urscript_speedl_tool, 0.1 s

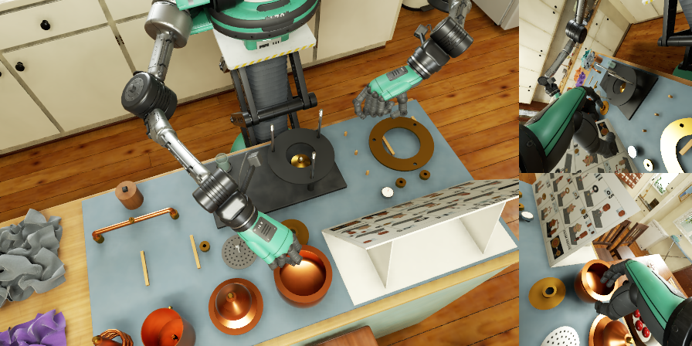R -11 775 278, 3 100 -1, 87 -3 -50, 37, tips 15 21 125, 23 73 126, 6 73 125, -10 40 66, -21 39 60. L 229 721 574, -6 95 -32, 100 7 2, 36, tips 15 -12 111, 15 -82 112, 6 -44 75, -10 -40 66, -22 -39 59. Base. Camera 929, -6 85 52, 100 7 0

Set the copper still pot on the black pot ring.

speedl(in_tool([-0.012, 0.000, 0.015, 0.03, -0.04, 0.02]), a=5) # right
rq_move(157) # right
set_thumb([0.000, 0.000, 0.000]) # right
set_index([0.000, 0.000, 0.000]) # right
set_middle([0.000, 0.000, 0.000]) # right
set_ring([0.000, 0.000, 0.000]) # right
set_little([0.000, 0.000, 0.000]) # right
speedl(in_tool([0.000, 0.000, 0.000, 0.00, 0.00, 0.00]), a=5) # left
rq_move(159) # left
set_thumb([0.000, 0.000, 0.000]) # left
set_index([0.000, 0.000, 0.000]) # left
set_middle([0.000, 0.000, 0.000]) # left
set_ring([0.000, 0.000, 0.000]) # left
set_little([0.000, 0.000, 0.000]) # left
set_base([0.000, 0.000, 0.00])
